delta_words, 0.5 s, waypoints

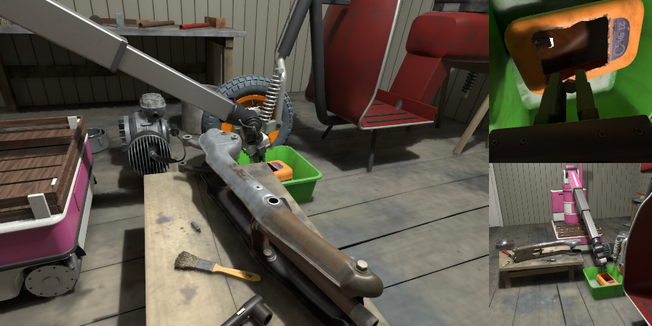R 81 523 1012, 25 94 25, 81 -34 47, 15. Camera 666, 2 47 88, 100 -4 0

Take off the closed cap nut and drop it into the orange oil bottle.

R right 20 down 63 away 22 tipaway 0 close 15
